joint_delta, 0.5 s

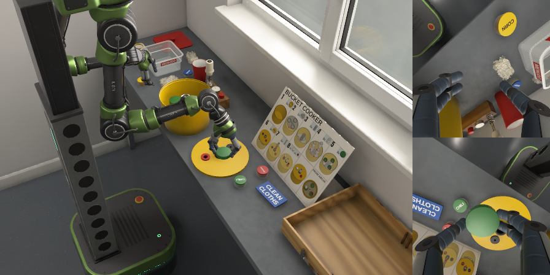R joints 18 -15 120 -25 -73 -143, 382 -368 953, -2 -2 -100, -57 82 0, 49, tips 0 -32 145, 12 34 147, -12 34 147. L joints -3 -35 121 -48 -47 -105, 359 278 918, 34 7 -94, 64 71 29, 65, tips 0 41 145, 12 -40 147, -12 -40 147. Torso joints 754. Base. Camera -252 -1405 2152, 35 65 -68, 88 -48 -1

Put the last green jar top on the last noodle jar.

R233477575450389591485t500520494i500481496m500481496 L500500500500500500501t500500500i500500500m500500500 B500500500
